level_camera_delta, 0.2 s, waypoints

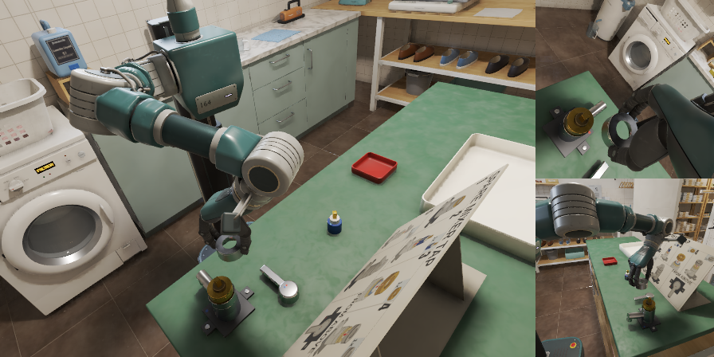R -128 448 382, -1 100 0, -91 -1 41, 45, tips 16 17 124, 24 77 125, 6 77 125, -10 43 56, -22 41 51. Camera 602, -8 62 78, 99 12 0

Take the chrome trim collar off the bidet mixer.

R542518567500566500485t503539487i498479495m500479493r500500500l500500500
